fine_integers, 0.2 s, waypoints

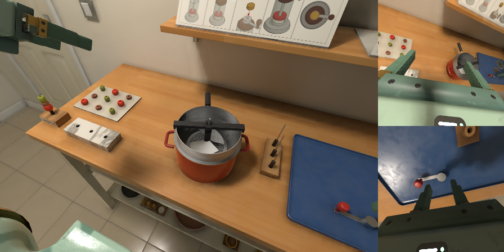R 439 -334 966, 1 1 -100, -8 -100 -1, 43. L 371 403 1245, 77 -22 -60, -11 -97 21, 110. Base. Camera 132 32 1393, 63 28 -73, 40 -92 0
43900,-33436,96601,-31321,1241,-103,4284,37096,40254,124502,26177,-189,12582,11000,0,0,0

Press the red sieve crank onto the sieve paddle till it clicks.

43922,-33434,96588,-31345,1206,-94,4284,37110,40288,124487,26180,-186,12582,11000,4,-1,0
